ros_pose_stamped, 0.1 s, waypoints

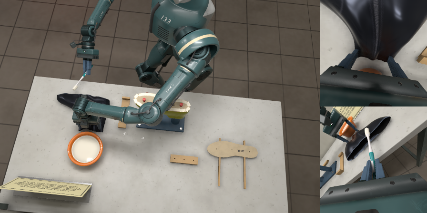R 491 -59 35, 40 75 -52, 64 -64 -43, 11. L 571 216 25, 6 7 -100, -88 48 -1, 85. Base. Camera 472 712 1346, -18 -32 -93, -91 40 4
right_pose: {position: {x: 0.4908, y: -0.0595, z: 0.0349}, orientation: {x: -0.839, y: -0.239, z: -0.341, w: 0.351}}
right_gripper: {position: 0.0115}
left_pose: {position: {x: 0.5711, y: 0.2160, z: 0.0249}, orientation: {x: -0.510, y: 0.859, z: 0.017, w: 0.043}}
left_gripper: {position: 0.0853}
base: {forward: 0.0000, left: 0.0000, turn_left: 0.000}

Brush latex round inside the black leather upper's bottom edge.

right_pose: {position: {x: 0.4923, y: -0.0583, z: 0.0346}, orientation: {x: -0.819, y: -0.285, z: -0.384, w: 0.317}}
right_gripper: {position: 0.0000}
left_pose: {position: {x: 0.5694, y: 0.2163, z: 0.0216}, orientation: {x: -0.510, y: 0.859, z: 0.018, w: 0.043}}
